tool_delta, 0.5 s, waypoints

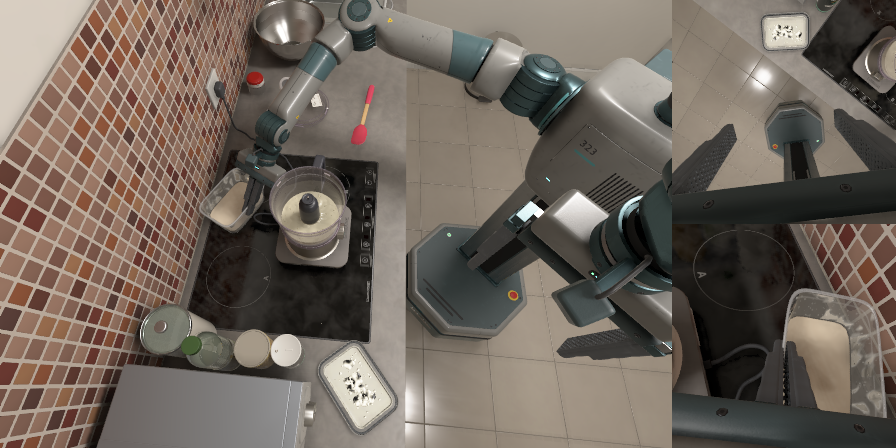R -243 887 459, -37 81 -47, -84 -8 53, 3. L 235 416 91, 0 100 0, -64 0 77, 128. Camera 946, 1 91 42, 100 -2 0

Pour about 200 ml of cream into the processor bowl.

R507504456500500500497 L501501500
